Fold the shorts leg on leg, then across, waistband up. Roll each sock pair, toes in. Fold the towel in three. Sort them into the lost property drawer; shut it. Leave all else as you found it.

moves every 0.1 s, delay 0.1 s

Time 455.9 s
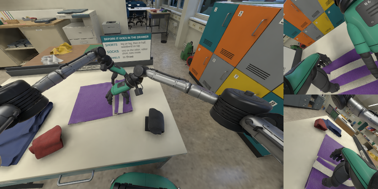C548 R467603327485599498402485488072t515503624i521590625m504591625r487591622l473589609e566558286 L463603366485599495407484467072t515497624i521410625m504410625r487409621l472409608e414552287 E506536

Rt500509500i500491500m500492500r500492500l499494500 L501500499t500491500i500509500m500508500r500509500l500509501
R501500500500499500500t500512500i500487500m500488500r500488500l499491500 Lt500488500i500513500m500512500r500512500l500511500
R503500500t500512500i500487500m500488500r500488500 L502500499t500488500i500512500m500512500r500512500l500509499
R504500499t500511500i500488500m500488500r500488500l500492499 L503500499500501499500t500489500i500512500m500512500r500512500l500509499
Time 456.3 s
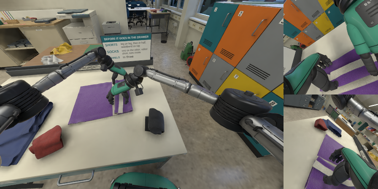C548 R467603328485599498402485487052t515513624i521579625m504581625r487581622l472580610e566558286 L463603366485599495407484467052t515487624i521421625m504420625r488420621l473420609e414552287 E506536

R504500499500499500500t500510500i500493500m500489500r500489500l500491499 L503500499t500490500i500510500m500511500r500511500l500505500
R504500500t500508500i500495500m500495500r500495500l500496500 L503500499t500492500i500505500m500505500r500505500l500505500
R505500500t500503500i500497500m500496500r500496500l500497500 L503499499t500497500i500503500m500504500r500503500l500504500
R505501499500499499500i501500500m500499500l500498500 L504500499500501500500t500501500i501500500m500501500
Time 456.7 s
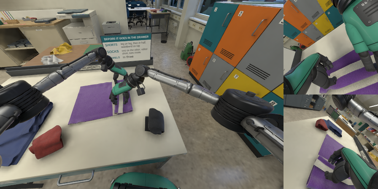C548 R469603327485599498402485486029t515524624i521568625m504569625r487570622l472572609e567558286 L464604366486599495407485468029t515475624i521432625m504431625r488431621l473428609e414553287 E506536

R505501499t501507498i500496499m500497499 L504500499t500494498i500505499m500503499
R504500499500499500500t500502500i500499500m500499500 L504500499500501499500t500498500i500501500m500501500
R505500500500499500500t500506499i500497500m500498500 L503500498500501499500t500495500i500502500m500501500
R505500499t501511497i500494499m500496499 L503500498t501490498i500505499m500503499
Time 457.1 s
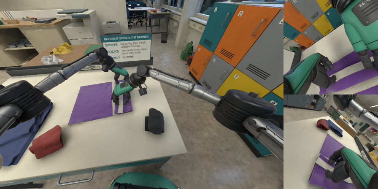C548 R471604327485599498402485485023t515528624i521566625m504567625r487568622l472570609e569559286 L466604365486599495406486469024t515472624i521434625m504433625r488432621l473430609e415553287 E506536

R504501500500499500500t500498500i500501500m500501500 L503500499500501500500t500501500i500499500m500499500
R503501499500499500500 L503500499
R503500500t499492502i500504501 Li500496501m500498501
L501500500
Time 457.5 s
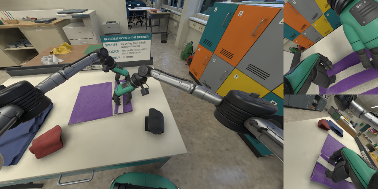C548 R473604327486599498402485484025t515527624i521567625m504567625r487568622l472570609e570559285 L467604365486599496406486470024t515473624i521433625m504433625r488432621l473430609e415553287 E506536

R501499500 L501500500
hold
hold
hold
R500503499 L500502499
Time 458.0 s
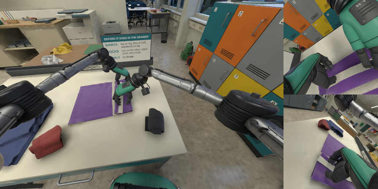C548 R473604327486599498402485484026t515526624i521567625m504568625r487568622l472570609e570559285 L467604365486599496406486470026t515473624i521433626m504433625r488432621l473430609e415553288 E506536

R500505499 L500504500
R500506499 L499506500
R500506500 L500506500
R500506500 L500506499
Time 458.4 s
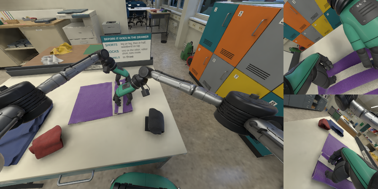C548 R473606327486599498402485484026t515526624i521567625m504568625r487568622l472570609e570560285 L467606365486599496406486470026t515473624i521433626m504433625r488432621l473430609e416554287 E506536

R500506499 L500505499
R500506499 L499505500
R501505499500500499500 L499505500
R500503500 L500504500
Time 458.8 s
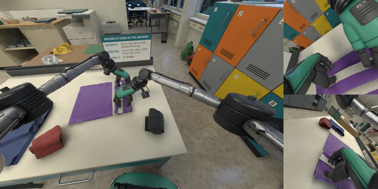C548 R473609327486599498402486484026t515526624i521567625m504568625r487568622l472570609e569561285 L467608365486599495406486470025t515473624i521433625m504433625r488432621l473430609e416555287 E506536

R500502500 L500502500500501500500
hold
Rm499499500 L499501500500500500500
Li500499500
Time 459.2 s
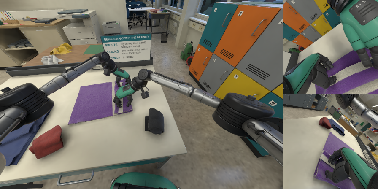C548 R473609327486599498402486484026t515526624i521567625m504568625r487568622l472570609e569561285 L467609365487599496405486471025t515473624i521433625m504433625r488432621l473430609e416555287 E506536

hold
hold
R499501500500500499500t501494501i500507500m500506501r500506500l500506500 L498502500500500498500t500506500i500492500m500494500r500494500l500495500
R497501500t501486500i500514499m500514500r500511500l500511500 L496502499501500496500t500512501i501485500m500486500r500489500l500489500
R496501499500500498500t501478500i500521499m501521499r500512500l501514500 L495501499t500516500i501479499m500479499r500487500l500486500
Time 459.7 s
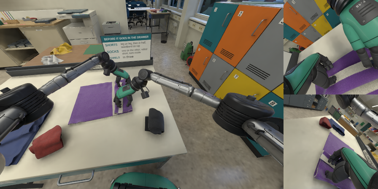C548 R472609327487599498402487483031t515525624i521571625m504570626r487571622l472573609e568561285 L467609365489599496405488470032t515476624i521429625m504429625r487429622l472427609e415556286 E506536

R497501499500500498500t501472498i500525498m501525498r500514500l501514500 L496500498501500498500t500518500i500475498m500475498r500485500l501487500
R497501500500500498500t501468497i500519499m501527497r500517500l500513498 L497500499t500522499i500474497m500473497r500483500l500487498
R498502500500500498500t501468494i500515500m500522498r500520500l500512496 L497501499500500499500t500520499i500474495m500473496r500482500l500488496
R497502500t501473492m500513500r500516500l500509496 L497500500500500499500t500516498i500481495m500475495r500485500l500488495
